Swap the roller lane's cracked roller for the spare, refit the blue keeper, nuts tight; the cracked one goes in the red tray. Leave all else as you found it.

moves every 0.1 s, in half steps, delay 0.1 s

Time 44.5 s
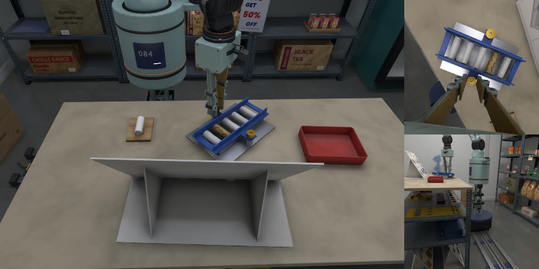C546 R512645424501600499431500428033e505443436

R500500500501602498500
R500500500501602498500
R500500500501602498500
R500498500501602498500
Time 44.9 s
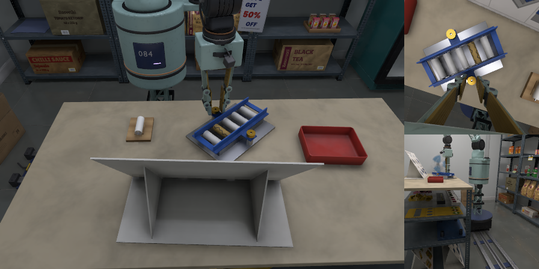C546 R512645424501600499400501497033e505443436

R501498498501602498500
R501500498501600498500
R501500498501602498500
R500500500501602498500
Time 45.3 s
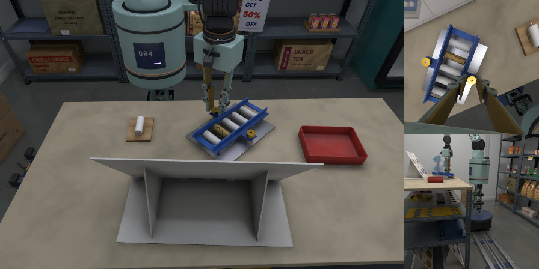C546 R512645424501600499427501568033e505443436

R500498500500602500500
R501498498500602500500
R501498498501594498500
R500500500501558498500
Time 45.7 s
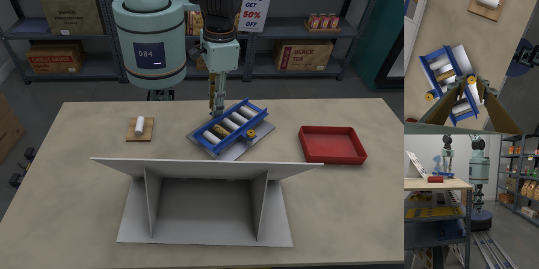C546 R512644424501600499494501600033e505443436

R500500500500520500500
R500500500
hold
R500500500500498500488
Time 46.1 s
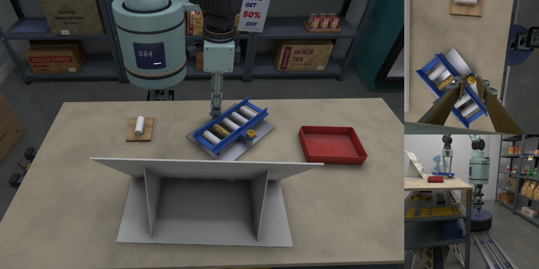C546 R512645424501600499503501600033e505443436

R500500500500494500500
R500500500500482500500
R500500500500448500500
R500500500500414500500
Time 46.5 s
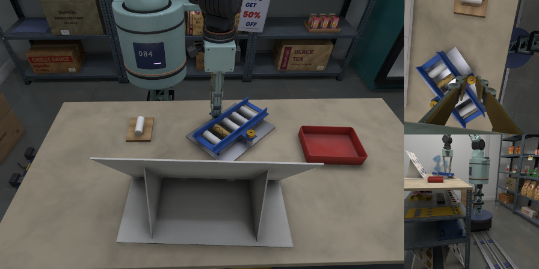C546 R512645424501600499485501599027e505443436

R500500500499398502493
R500500500499396502504
R501500498499396502500
R500500497500396500500
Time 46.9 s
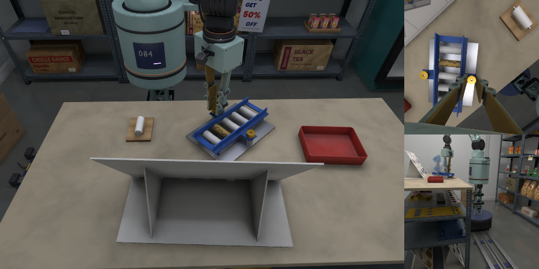C546 R512644425501600499420501560027e505443436

R500500497499396502500
R501500498497398500500
R501500498497398500500
R501500498499396502500
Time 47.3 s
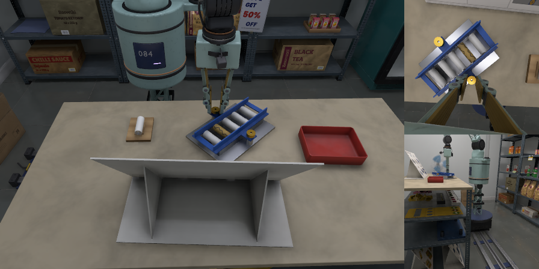C546 R512644425501600499401500488027e505443436

R503500497500396500500
R501500498497396500500
R501500498497396500500
R503500497499398502500
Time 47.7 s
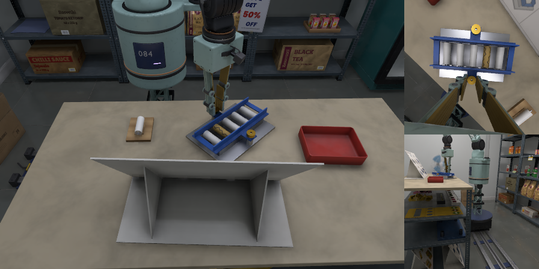C546 R512644424501600499439500421027e505442436

R503500497499398502500
R503502500498396499500
R503502500498396499500
R503502500499396502500
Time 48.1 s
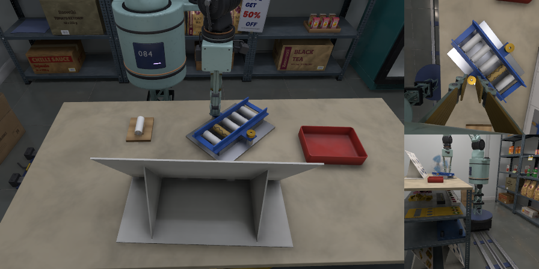C546 R512644424501600499511499401027e505442436

R503502500499396502500
R503502500500404500500
R503502500500440500500
hold
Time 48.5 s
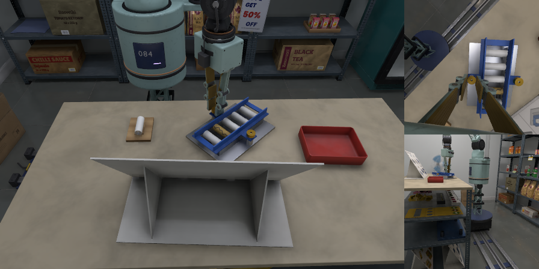C546 R512644424500600499569499428027e505442436

hold
R500500500500500500500
hold
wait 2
R502500501500506500510
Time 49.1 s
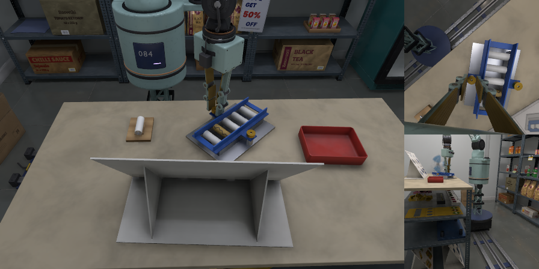C546 R512644424500600499570499429027e505442436

R503500500501518498505
R503500500500552497500
R499500502501586498500
R499500502501600498500
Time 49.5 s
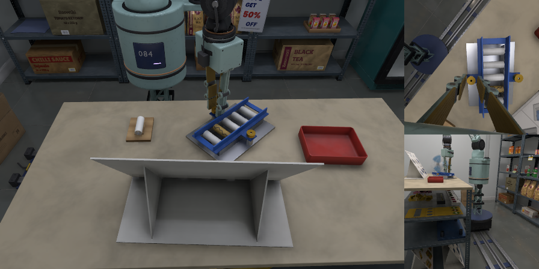C546 R512644424501600499539498408032e505442436

R499500502501602498500
R500500500501602498500
R500502500501602498500
R500502500501602498500
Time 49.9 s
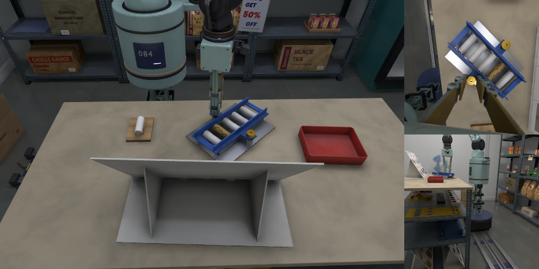C546 R512644424501600499464499407032e505442436

R499502502503602500500
R499500502503600500500
R500500500501600498500
R500500500500600500500
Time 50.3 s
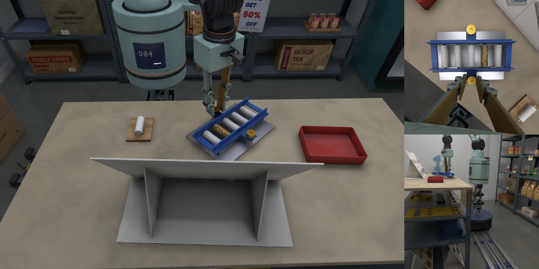C546 R512644424501600499409500459032e505442436

R500500500501598498500
R501498498501596498500
R501498498501598498500
R501498498501600498500
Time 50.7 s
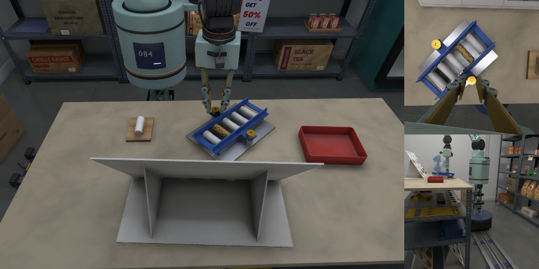C546 R512644424501600499405501532032e505442436

R501500498500602500500
R500500500500602500500
R500498500501600498500
R500498500501600498500
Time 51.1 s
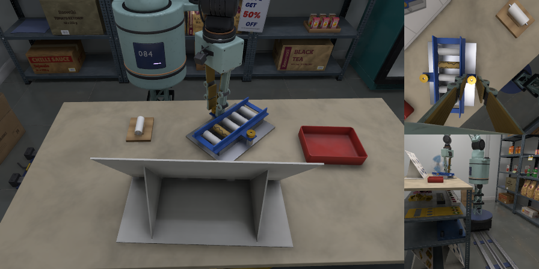C546 R512644424501600499455501589032e505442436

R500500500501596498500
R501500498500562500500
R501500498500522500500
hold
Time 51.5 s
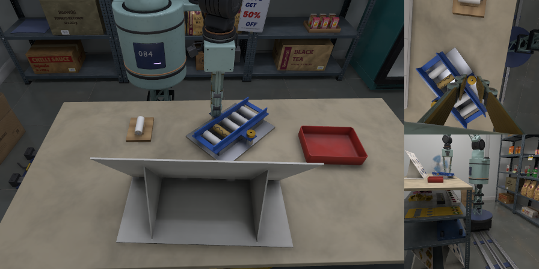C546 R512644424501600499501501600032e505442436

hold
R498500499500492500489
R500500500500482500500
R500500500500448500500
